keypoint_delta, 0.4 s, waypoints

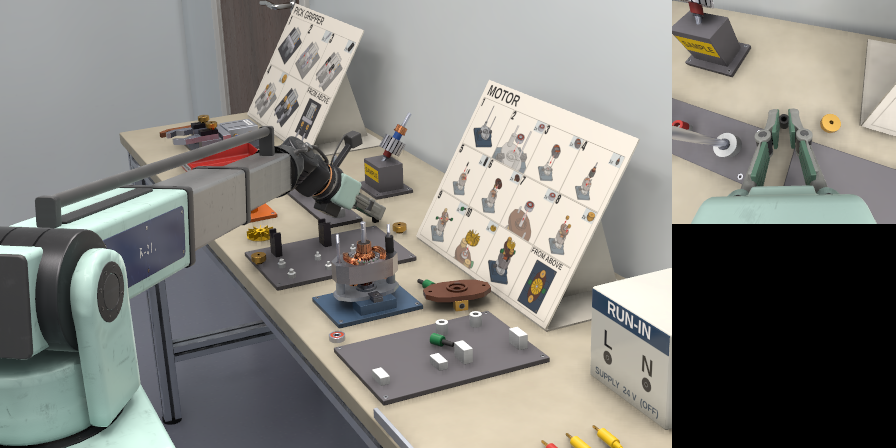R 26 707 1918, 59 59 54, 68 0 -74, 11. Base. Camera 729, -2 36 93, 100 6 0

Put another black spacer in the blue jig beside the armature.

R472429366516499483499499498 B500500500
